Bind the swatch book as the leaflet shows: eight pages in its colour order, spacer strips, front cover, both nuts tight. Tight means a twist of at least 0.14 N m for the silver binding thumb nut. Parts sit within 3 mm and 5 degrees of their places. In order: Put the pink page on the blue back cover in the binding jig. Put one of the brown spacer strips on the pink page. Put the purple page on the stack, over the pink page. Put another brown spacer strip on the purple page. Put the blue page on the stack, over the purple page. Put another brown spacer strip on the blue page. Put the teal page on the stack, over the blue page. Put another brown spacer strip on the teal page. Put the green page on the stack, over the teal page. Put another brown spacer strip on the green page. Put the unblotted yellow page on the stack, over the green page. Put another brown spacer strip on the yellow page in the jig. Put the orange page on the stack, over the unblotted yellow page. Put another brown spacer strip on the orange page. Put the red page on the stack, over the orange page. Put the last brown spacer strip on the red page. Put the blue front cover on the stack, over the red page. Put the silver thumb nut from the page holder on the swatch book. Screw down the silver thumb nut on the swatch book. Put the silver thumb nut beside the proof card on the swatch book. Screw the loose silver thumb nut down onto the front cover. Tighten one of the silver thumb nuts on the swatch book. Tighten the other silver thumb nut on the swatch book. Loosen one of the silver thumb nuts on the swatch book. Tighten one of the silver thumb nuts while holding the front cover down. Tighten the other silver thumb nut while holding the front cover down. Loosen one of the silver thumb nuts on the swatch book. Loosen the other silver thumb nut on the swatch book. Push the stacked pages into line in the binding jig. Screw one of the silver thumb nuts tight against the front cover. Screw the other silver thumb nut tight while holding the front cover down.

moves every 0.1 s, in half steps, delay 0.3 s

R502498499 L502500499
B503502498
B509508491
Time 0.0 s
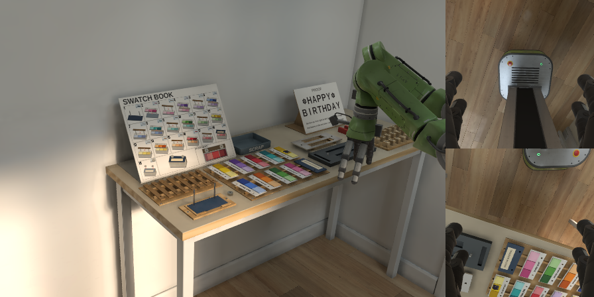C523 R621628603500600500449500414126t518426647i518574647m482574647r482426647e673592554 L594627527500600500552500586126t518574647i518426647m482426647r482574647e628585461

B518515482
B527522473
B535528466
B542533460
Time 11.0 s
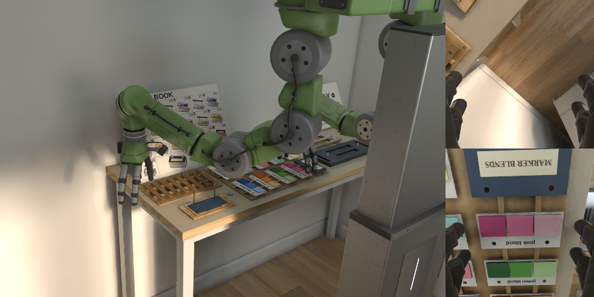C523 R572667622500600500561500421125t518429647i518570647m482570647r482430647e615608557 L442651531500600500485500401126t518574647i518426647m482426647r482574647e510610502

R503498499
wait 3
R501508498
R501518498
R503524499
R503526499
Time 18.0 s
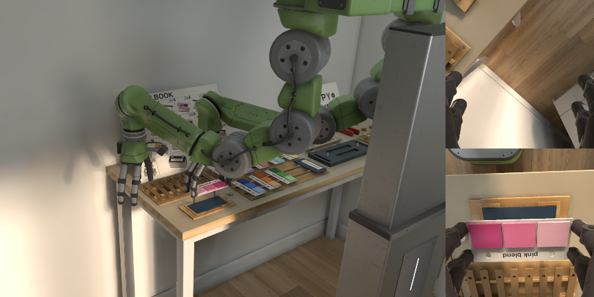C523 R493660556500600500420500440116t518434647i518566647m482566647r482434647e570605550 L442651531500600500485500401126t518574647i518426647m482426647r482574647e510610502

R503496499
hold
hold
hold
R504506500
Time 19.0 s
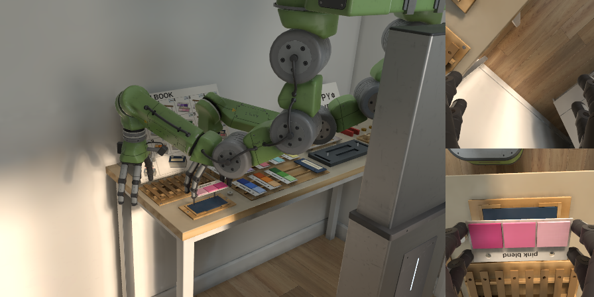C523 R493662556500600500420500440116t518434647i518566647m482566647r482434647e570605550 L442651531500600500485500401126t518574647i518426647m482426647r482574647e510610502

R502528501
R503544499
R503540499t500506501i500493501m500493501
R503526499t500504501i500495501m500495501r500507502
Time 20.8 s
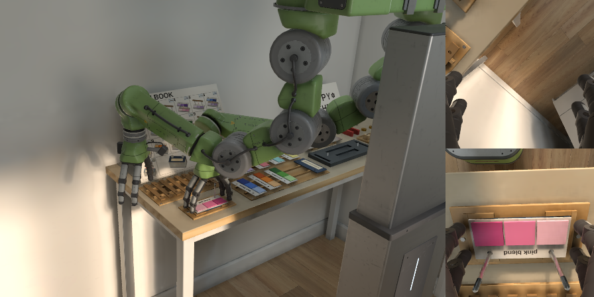C523 R493673556500600500420500440124t518430647i518570647m482570647r482431647e570608550 L442651531500600500487500401126t518574647i518426647m482426647r482574647e511610502

R518440546500470500500 L506520551502466501500t500498500i500504501m500504501r500496501
R527466567500458500500i500501500 L506522556501464503500t500494501i500511502m500510502r500489502
R534488580501448498500i500501500m500501500 L508522557501464503500t500502499i500496498m500496498r500504498
R537498586501444498500 L508522557502464501500
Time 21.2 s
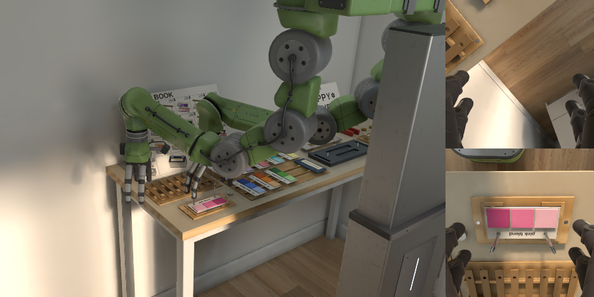C523 R494660558500600500424500436124t518429647i518569647m482569647r482430647e571605551 L443655539500600499503499400119t518568649i518434649m482434649r482566649e509612505

R536498585501446498500 L507522554502464501500i500490497r500510497
R535500583501446498500 L507522554502464501500
R535504583501444498500e515484531 L507522554502466501500e495502513
R536508585502444501500 L506518547502470501500
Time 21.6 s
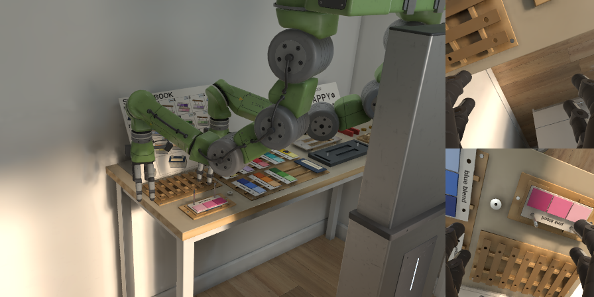C523 R500656574500600500452500412125t518429647i518570647m482570646r482429647e575605557 L444660551500600499530499405121t518569647i518433648m482433648r482567648e507613511

R537512584502446501500 L505514537500476500500
R537516584501446498500 L505510528502482501500
R535518583501446498500 L504506518502488501500
R535518583502446501500 L502502508502494501500
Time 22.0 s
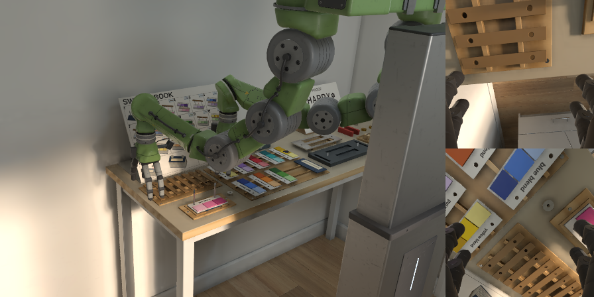C523 R507657593500600500491500400125t518429647i518570647m482570647r482429647e579603564 L444665563500600499553500415126t518572646i518428647m482429646r482572647e506613516

R535518583502446501500
R532520572502452501500
R526518557502460501500
R517520539502474501500
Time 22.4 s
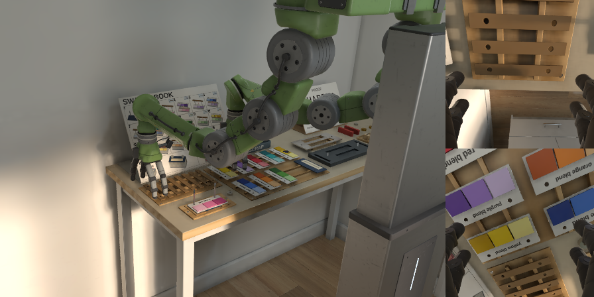C523 R514661611500600500532500405125t518429647i518570647m482570647r482429647e581601571 L445667567500600500561500421126t518572646i518428647m482429646r482572647e505612519

R511520522502486501500
R507512508
R504502502500498500500
R503498499
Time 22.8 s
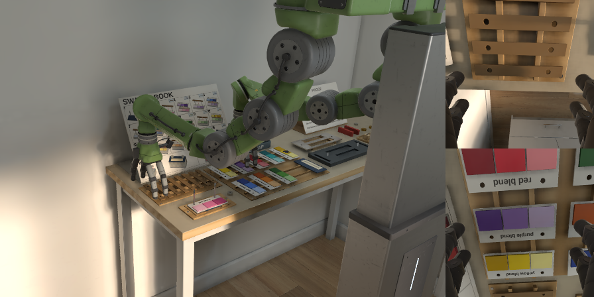C523 R519665624500600500559500419125t518429647i518570647m482570647r482429647e581600577 L445667567500600500561500421126t518572646i518428647m482429646r482572647e505612518

hold
hold
L502506501
L502514501
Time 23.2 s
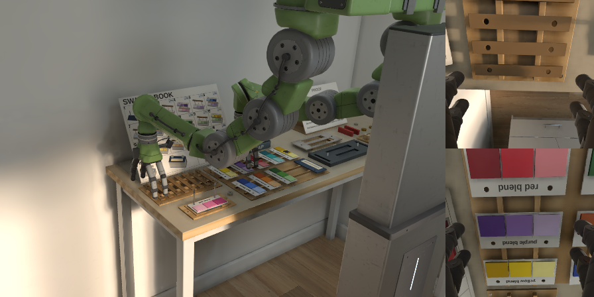C523 R520667625500600500561500421125t518429647i518570647m482570647r482429647e581601578 L445667567500600500561500421126t518572646i518428647m482429646r482572647e505612518

L502522501
L502526501
L503522499
L503516499
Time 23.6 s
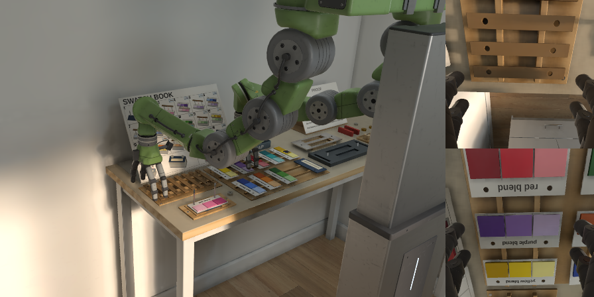C523 R520667625500600500561500421125t518429647i518570647m482570647r482429647e581601578 L445669568500600500561500421126t518572646i518428647m482429646r482572647e505612519

hold
hold
L503498499
Lt500496500i500502500m500503500r500498500
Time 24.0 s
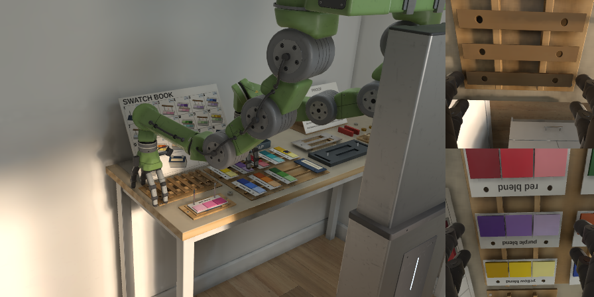C523 R520667625500600500561500421125t518429647i518570647m482570647r482429647e581601578 L445674568500600500561500421126t518572646i518428647m482429646r482572647e505613519

Lt500494500i500505500m500506500r500495500
hold
Lt500497500i500504500m500504500r500496500
Lt500501500i500501500m500501500r500499500
Lt500498502i500506502m500506502r500495502
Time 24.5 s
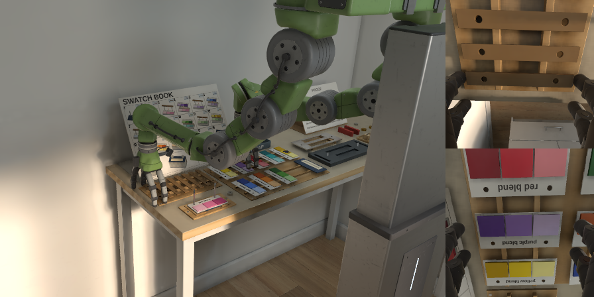C523 R520667625500600500561500421125t518429647i518570647m482570647r482429647e581601578 L445675568500600500561500421120t518567647i518432647m482433647r482568647e505613518

Lt500495502i500509502m500509502r500492502
hold
Lt500493501i500509502m500507501r500493501
Lt500493501
Lm500503500
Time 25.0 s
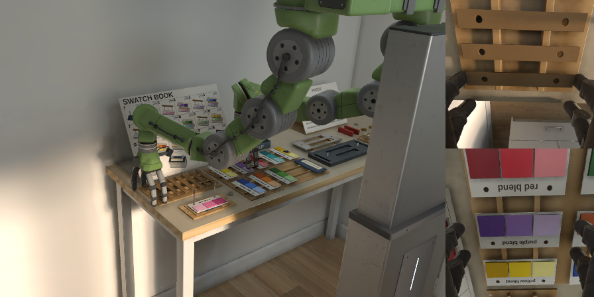C523 R520667625500600500561500421125t518429647i518570647m482570647r482429647e581601578 L445674568500600500561500421117t518567647i518434647m482439648r482563648e505613518

L503496499i500509502
L503486499t500495501m500500499r500500499
L503472499500502500500t500496500i500506501m500497499r500503499
L505452498500506500500t500497500i500505501m500495499r500505499
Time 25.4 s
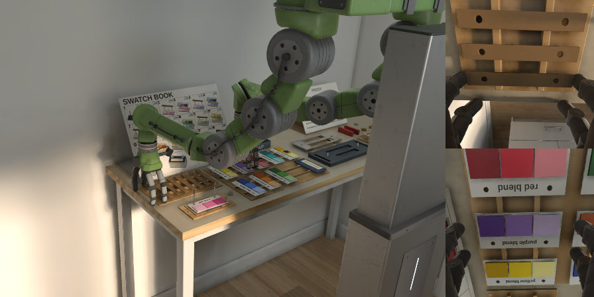C523 R520667625500600500561500421125t518429647i518570647m482570647r482429647e581601578 L445674568500600500561500421116t518566647i518434647m482446649r482556649e505613518

L512436499500512500500t500498500i500503500m500494499r500506499
L528436499498528499500r500505499
L542446498498544499500t500499500i500502500m500496499
L548460496498550499500t500499501m500497500
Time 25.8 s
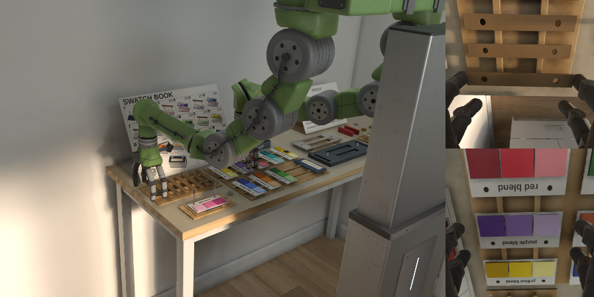C523 R520667625500600500561500421125t518429647i518570647m482570647r482429647e581601578 L445669568500600500560500420117t518566646i518434647m482444648r482558648e505612518

L549472497498552499500r500502500
L549486497498554499500i500502501m500498500
L549494497498554499500t500497501i500503501m500501500r500501500
L548498499500552500500t500494501i500508502m500506501r500494501
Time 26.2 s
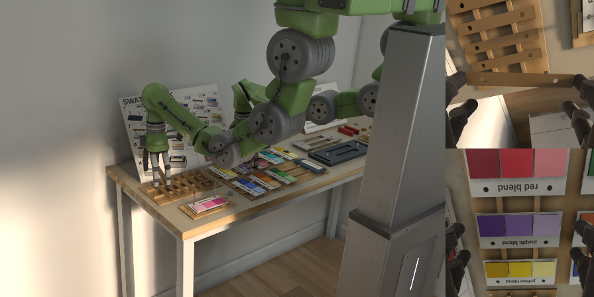C523 R520667625500600500561500421125t518429647i518570647m482570647r482429647e581601578 L452657567500600500535500406118t518567646i518433646m482439647r482563647e509612517

L547498498500552500500t500493501i500510502m500508501r500492501
L548500496499552497500i500510502
L549498497499552497500t500493501i500512502m500505500r500494500
L549498497500552500500t500494501i500510502m500501500r500499500
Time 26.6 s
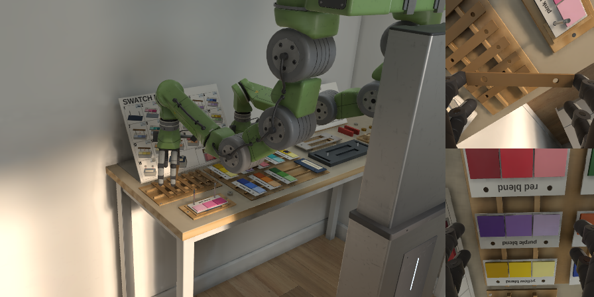C523 R520667625500600500561500421125t518429647i518570647m482570647r482429647e581601578 L462655567499600500495500400117t518567647i518434646m482439647r482563648e516614514

L548500496500552500500t500496501i500507502m500498500r500502500
L548500496498552499500i500505501m500496499r500504499
L547500498498550499500t500497500i500504501m500496499r500505499
L540504497500542500500m500496499
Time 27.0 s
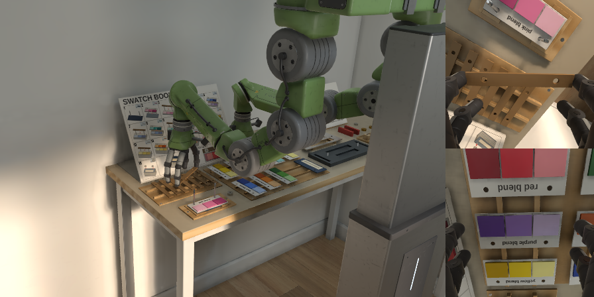C523 R520667625500600500561500421125t518429647i518570647m482570647r482429647e581601578 L473655567499600500457500410116t518566647i518434647m482446648r482555648e522614511

L533512498501534498500i500504501m500497500r500503500
L519520499501522498500t500498501m500497500r500502500
L507522499i500503501r500502500
L503516499
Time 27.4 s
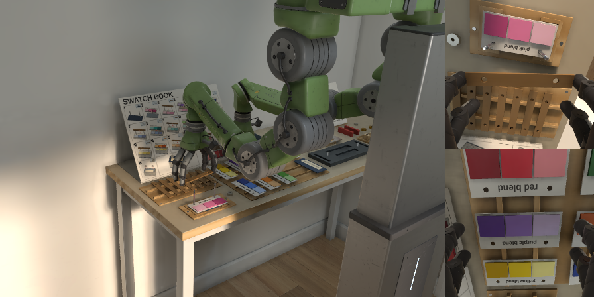C523 R520667625500600500561500421125t518429647i518570647m482570647r482429647e581601578 L482656566499600500427499431117t518567646i518434646m482442647r482560647e528615507

hold
L503498499500500500500
Lt500496501i500504501m500501500r500499500
L504498497i500505501m500502500r500498500
